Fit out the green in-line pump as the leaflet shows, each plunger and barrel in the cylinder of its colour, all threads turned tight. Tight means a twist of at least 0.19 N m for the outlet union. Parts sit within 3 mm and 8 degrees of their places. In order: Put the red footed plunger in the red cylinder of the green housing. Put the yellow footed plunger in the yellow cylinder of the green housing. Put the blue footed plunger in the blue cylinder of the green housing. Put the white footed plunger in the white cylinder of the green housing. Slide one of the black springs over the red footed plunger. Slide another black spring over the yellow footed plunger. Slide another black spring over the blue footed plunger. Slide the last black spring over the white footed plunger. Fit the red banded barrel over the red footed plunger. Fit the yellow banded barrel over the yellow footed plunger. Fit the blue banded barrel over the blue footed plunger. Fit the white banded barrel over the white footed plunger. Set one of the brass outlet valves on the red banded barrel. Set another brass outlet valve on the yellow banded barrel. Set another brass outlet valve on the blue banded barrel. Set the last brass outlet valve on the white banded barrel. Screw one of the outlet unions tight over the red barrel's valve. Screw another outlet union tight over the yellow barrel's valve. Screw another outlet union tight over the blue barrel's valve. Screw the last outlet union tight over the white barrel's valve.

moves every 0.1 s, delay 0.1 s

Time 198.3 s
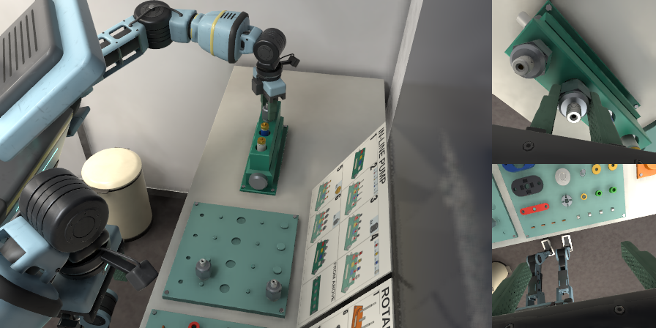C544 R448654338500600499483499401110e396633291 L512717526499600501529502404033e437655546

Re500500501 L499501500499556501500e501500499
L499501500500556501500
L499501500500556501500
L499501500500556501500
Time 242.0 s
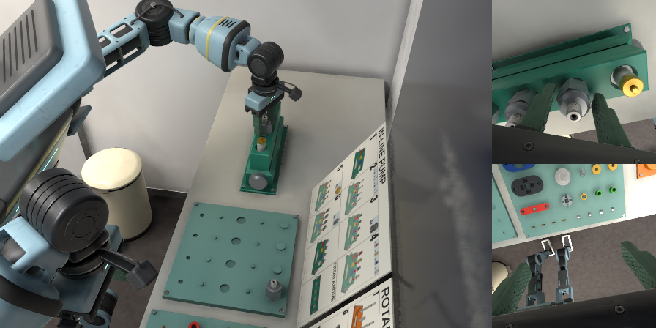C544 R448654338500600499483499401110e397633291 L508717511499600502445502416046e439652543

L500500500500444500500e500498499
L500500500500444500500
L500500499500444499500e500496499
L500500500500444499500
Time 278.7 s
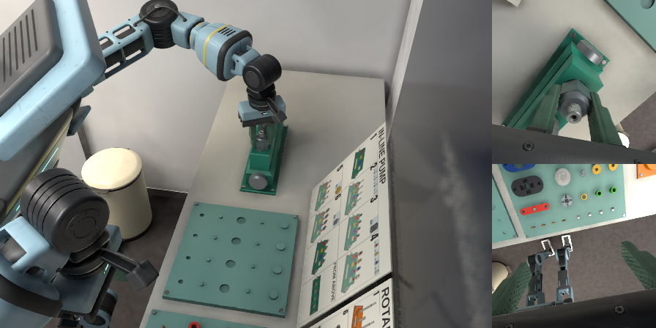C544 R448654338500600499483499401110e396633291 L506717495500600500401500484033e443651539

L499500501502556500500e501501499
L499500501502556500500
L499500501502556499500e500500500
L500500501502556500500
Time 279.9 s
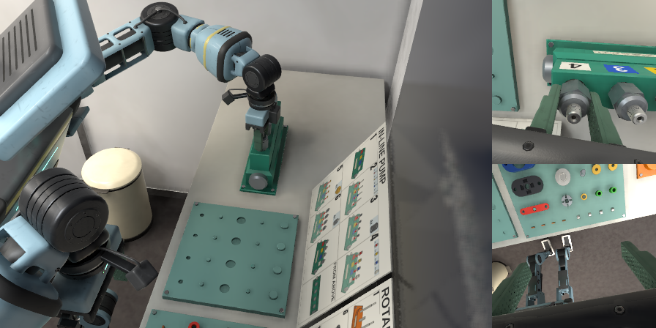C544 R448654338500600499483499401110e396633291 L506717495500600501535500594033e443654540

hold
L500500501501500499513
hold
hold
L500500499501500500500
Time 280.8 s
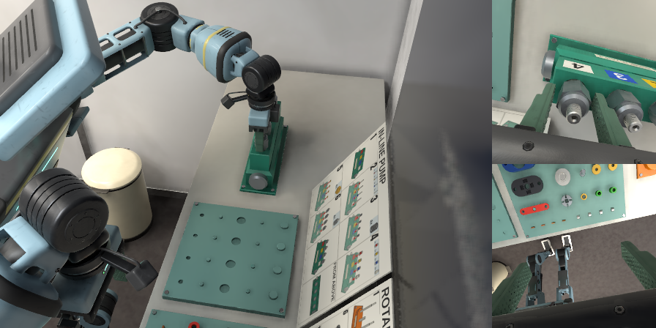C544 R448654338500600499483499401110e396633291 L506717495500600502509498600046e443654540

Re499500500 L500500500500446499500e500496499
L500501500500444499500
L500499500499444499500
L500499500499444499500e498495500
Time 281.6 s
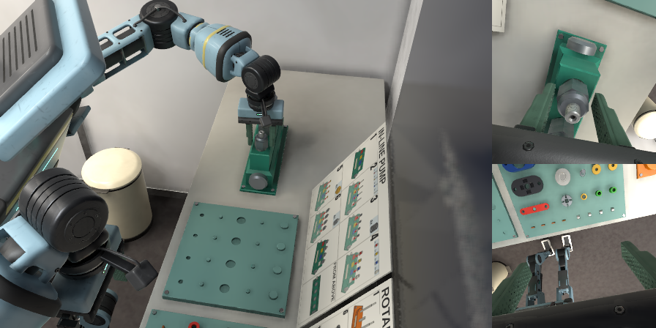C544 R448654338500600499483499401110e396632291 L505717495500600502400500502046e443652539

L501499500500444499500
L500499499500444499500
L500500500499444499500e500496499
L500501500499444499500
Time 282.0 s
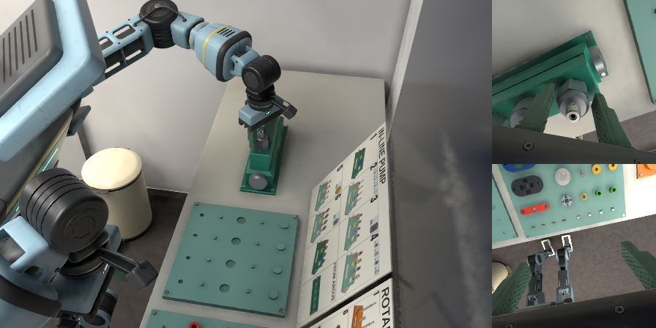C544 R448654338500600499483499401110e396632291 L506717495500600502432502427046e443651539

L500500500499444499500
L500500500499444500500e500497499
L500500500500444500500
L500500500500445500500
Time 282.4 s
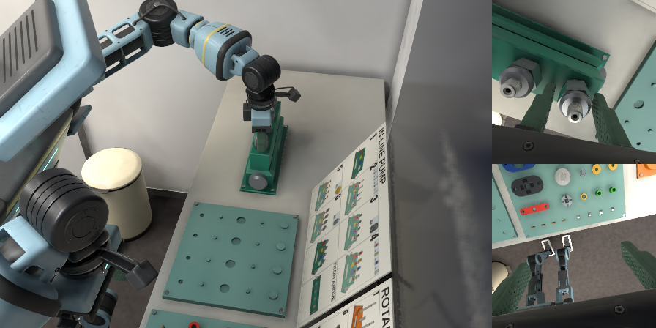C544 R448654338500600499483499401110e396633291 L506717495500600502508502400046e443650539

L500500500499444499500e499497500
L500500500499444499500
L500499500500444499500
L500500500500444499500e500497499
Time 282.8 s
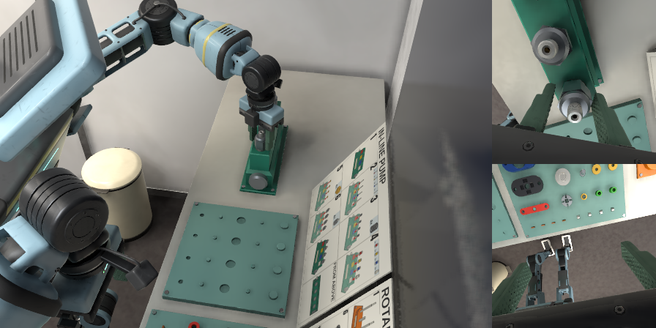C544 R448654338500600499483499401110e396633291 L505717495500600502579501439046e443649539

L500500500499447499500
L500500500499452499500e500496499
L500501500500465500500
L500500500500483500500
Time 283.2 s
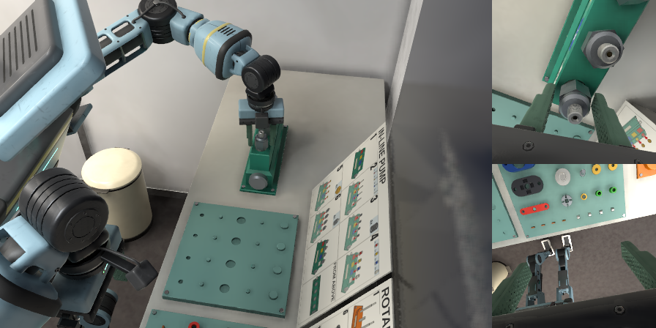C544 R448654338500600499483499401110e396632291 L506717495500600502600500509046e443647538

hold
hold
L500499500500500500460
L500500500500500500460
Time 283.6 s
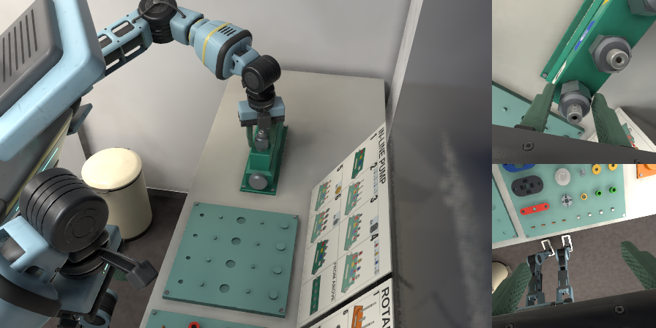C544 R448654338500600499483499401110e396632291 L506717495500600502599500517046e443647538

L500500500500500500460
L499500500500501500467
L499500500500503500500
L499500500500518500500
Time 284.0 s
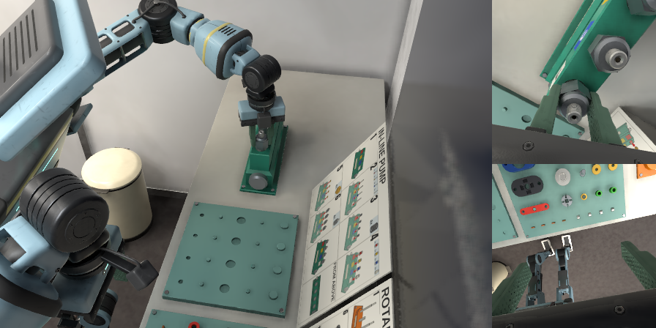C544 R448654338500600499483499401110e396632291 L506717495500600502599500516033e443647538

L499500500500535500500e499500501
Re502503500 L499500500500548501500
L499500500501554501500
L499500500501556501500e501503500
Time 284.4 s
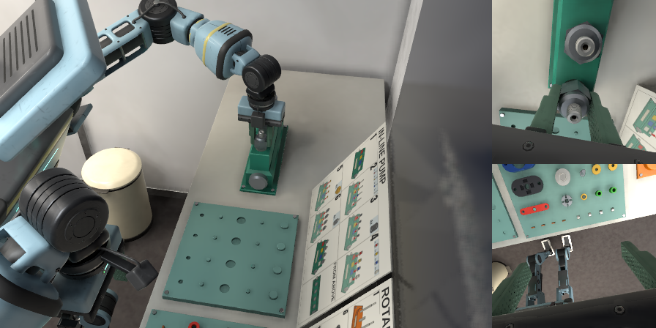C544 R448654338500600499483499401110e396633291 L506717495500600501593500463033e443648538

L499500500501556501500
L499500500501557501500
L499500500501557501500e500501500
L498500500502556501500
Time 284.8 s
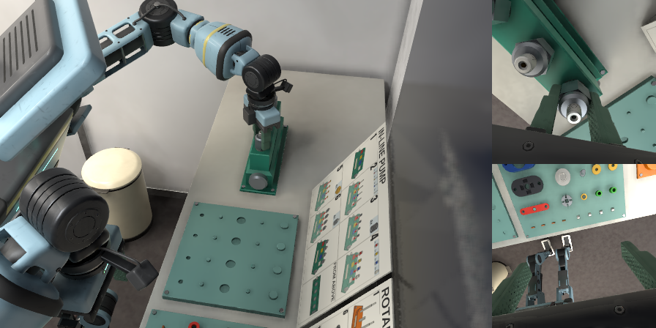C544 R448654338500600499483499401110e396633291 L506717495501600501535500406033e443650539

L498500500502556501500
L498500501502557501500e502503499
L498500501502557501500
L498500501503556501500e501501499
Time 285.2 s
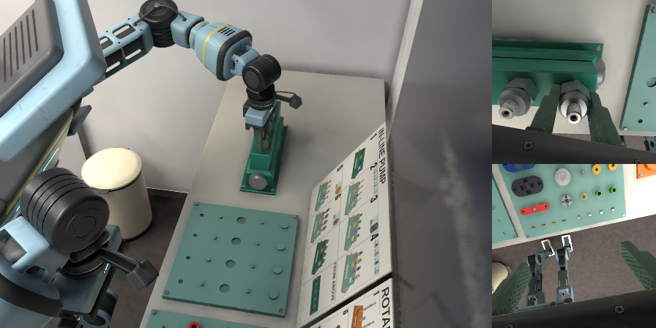C544 R448654338500600499483499401110e396633291 L506717495500600500454500411033e443651540

L499500501503556500500
L499500501503557500500e500498499
L499500501503557500500
L499500502502557500500
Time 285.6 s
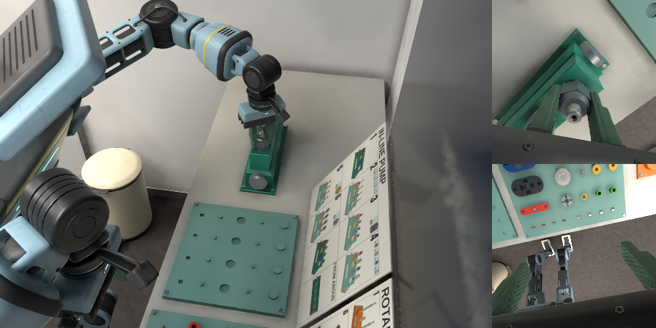C544 R448654338500600499483499401110e396633291 L506717495500600500403500474033e443652539

L499500502502556500500e500501500
L499500502502556500500
L499500501502557500500
L500500501502557500500e500502500
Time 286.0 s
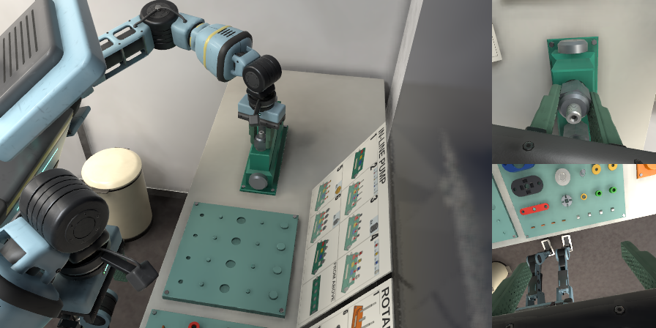C544 R448654338500600499483499401110e396633291 L506717495499600501416499554033e443652540

L500500501502556500500
L500500501502556500500e500499499
L500500501502555500500
L500500501502551500500
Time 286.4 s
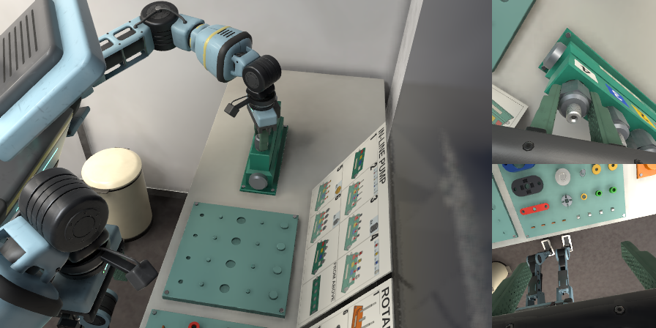C544 R448654338500600499483499401110e396633291 L506718495499600501484499599033e443653540

L500500501502544500500e500501501
L500500501502526500500
L500500501501509499500
hold
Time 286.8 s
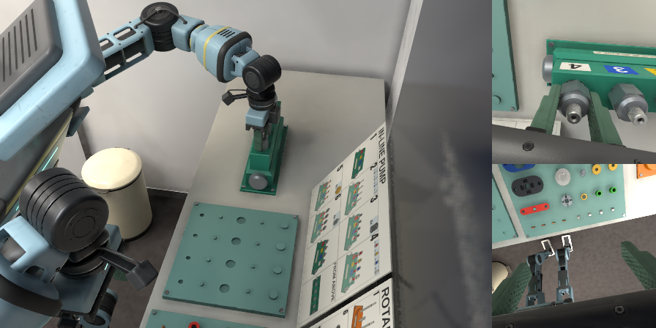C544 R448654338500600499483499401110e396633291 L506718495500600501534500594033e443654540

hold
L500500500501500499513
hold
hold
L500500500501500500500
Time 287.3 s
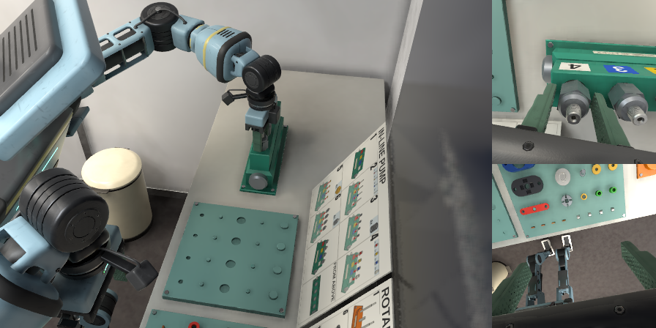C544 R448654338500600499483499401110e396633291 L505718495500600501535499594046e443654540

L500500500501497500500
L500500500500482500500
L500500500499465499500e500497500
L500500500500453499500
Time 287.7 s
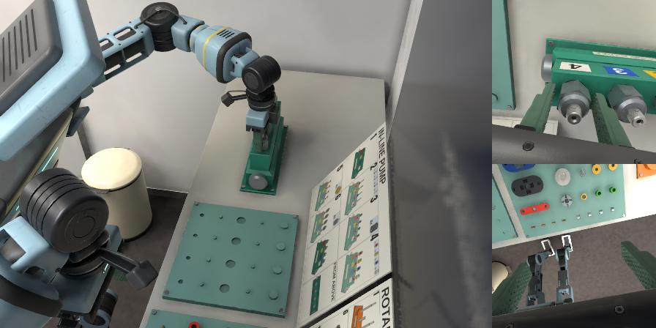C544 R448654338500600499483499401110e396633291 L505718495500600502524498597046e443654540

L500500500500447499500
Re500501501 L500501500499444500500e500498499
L500500500499444499500
L500499500500444499500
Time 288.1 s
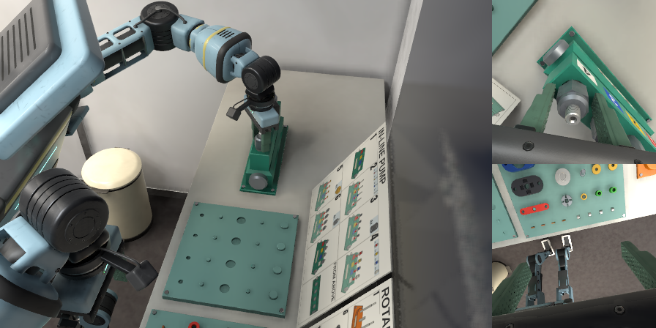C544 R448654338500600499483499401110e396633291 L506718495500600502451498587046e443653540

L500499500500444499500e500497499
L500501500499444500500
L500500500499444499500e500496499
L500500500500444499500
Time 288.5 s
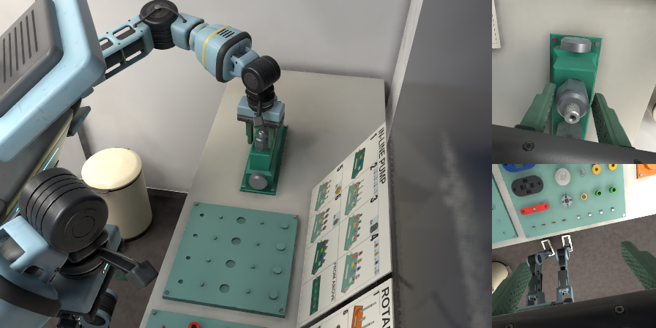C544 R448654338500600499483499401110e396633291 L505718495500600502403500523046e443652540

L500499500500444500500
L500500500499444500500e500497499
L500500500499444499500
L500500500500444499500
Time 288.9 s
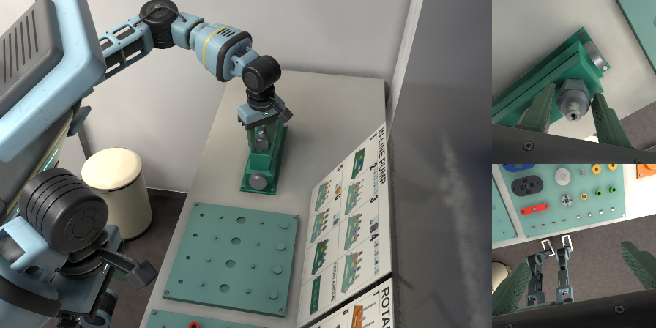C544 R448654338500600499483499401110e396633291 L505718495500600502418501443046e443651539

L500500500500444499500e499497500
L500500500499444499500
L500500499499444499500e500496499
Re503504500 L500501500499444500500
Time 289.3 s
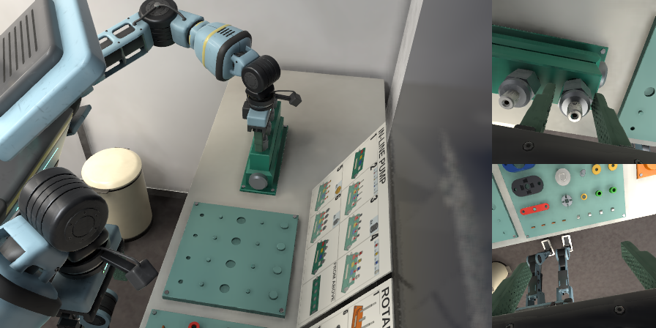C544 R448654338500600499483499401110e396632291 L506717495501600502487502401046e443650539

L501499500499444500500
L500500500500444499500e500497499
L500500500500444499500
L500500500499444499500e500496499
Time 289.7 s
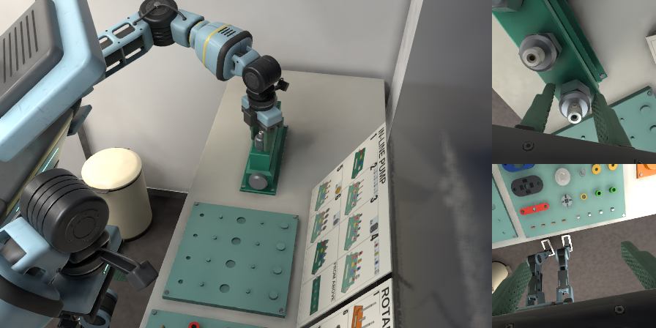C544 R448654338500600499483499401110e397633291 L506718495500600502565502424046e443649539

L500501500499445500500
L500499500500450499500
L500500500500457499500e500497499
L500500500499474499500
